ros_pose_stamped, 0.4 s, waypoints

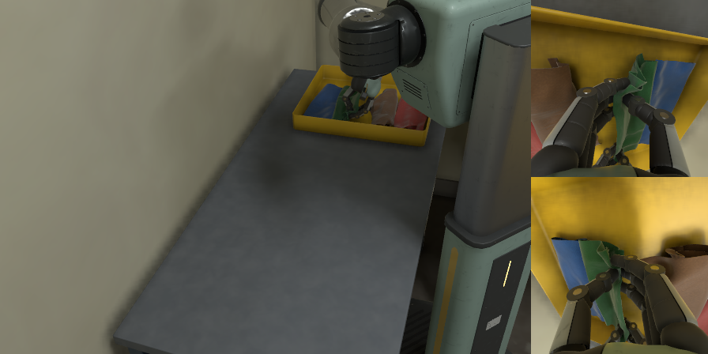R 646 -186 48, 23 21 -95, -69 -65 -32, 0, tips 0 -10 145, 23 -3 143, 0 7 149, -23 -1 145. L 541 -75 45, 22 21 -95, 69 65 31, 0, tips 0 11 143, 23 5 144, 0 -6 147, -23 0 145. Base. Camera -732 843 998, 72 -33 -61, -47 -88 -7
right_pose: {position: {x: 0.6456, y: -0.1860, z: 0.0481}, orientation: {x: -0.906, y: 0.393, z: -0.065, w: 0.146}}
right_gripper: {position: 0.0000}
right_thumb: {thumb_x: 0.0000, thumb_y: -0.0099, thumb_z: 0.1448}
right_index: {index_x: 0.0230, index_y: -0.0027, index_z: 0.1432}
right_middle: {middle_x: 0.0000, middle_y: 0.0073, middle_z: 0.1487}
right_ring: {ring_x: -0.0230, ring_y: -0.0009, ring_z: 0.1453}
left_pose: {position: {x: 0.5408, y: -0.0749, z: 0.0450}, orientation: {x: 0.393, y: 0.906, z: 0.144, w: 0.061}}
left_gripper: {position: 0.0000}
left_thumb: {thumb_x: 0.0000, thumb_y: 0.0110, thumb_z: 0.1431}
left_index: {index_x: 0.0230, index_y: 0.0052, index_z: 0.1435}
left_middle: {middle_x: 0.0000, middle_y: -0.0062, middle_z: 0.1469}
left_ring: {ring_x: -0.0230, ring_y: 0.0003, ring_z: 0.1448}
base: {forward: 0.0000, left: 0.0000, turn_left: 0.000}

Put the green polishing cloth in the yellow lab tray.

right_pose: {position: {x: 0.6448, y: -0.1870, z: 0.0472}, orientation: {x: -0.905, y: 0.397, z: -0.064, w: 0.138}}
right_thumb: {thumb_x: 0.0000, thumb_y: -0.0024, thumb_z: 0.1398}
right_index: {index_x: 0.0230, index_y: 0.0033, index_z: 0.1447}
right_middle: {middle_x: 0.0000, middle_y: 0.0008, middle_z: 0.1442}
right_ring: {ring_x: -0.0230, ring_y: 0.0016, ring_z: 0.1447}
left_pose: {position: {x: 0.5389, y: -0.0735, z: 0.0434}, orientation: {x: 0.393, y: 0.907, z: 0.137, w: 0.057}}
left_thumb: {thumb_x: 0.0000, thumb_y: 0.0065, thumb_z: 0.1406}
left_index: {index_x: 0.0230, index_y: -0.0008, index_z: 0.1445}
left_middle: {middle_x: 0.0000, middle_y: -0.0027, middle_z: 0.1449}
left_ring: {ring_x: -0.0230, ring_y: -0.0027, ring_z: 0.1448}
base: {forward: -0.0001, left: -0.0001, turn_left: -0.001}
